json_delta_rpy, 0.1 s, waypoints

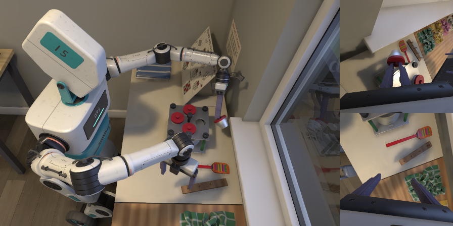R 518 -121 193, 0 0 -100, 97 -26 0, 110. L 632 263 174, 11 -55 -83, -10 -83 54, 18. Base. Camera 558 -571 1172, -12 61 -78, 97 25 5

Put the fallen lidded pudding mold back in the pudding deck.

{"right": {"position": {"x": -0.1, "y": 0.4, "z": 0.4}, "rotation": {"roll": 0.2, "pitch": -0.1, "yaw": 0.0}}, "left": {"position": {"x": -9.9, "y": 18.1, "z": 65.0}, "rotation": {"roll": -4.6, "pitch": 5.7, "yaw": 9.7}, "grip": 0.00}, "base": {"forward": 0.1, "left": 0.1, "turn_left": 0.0}}
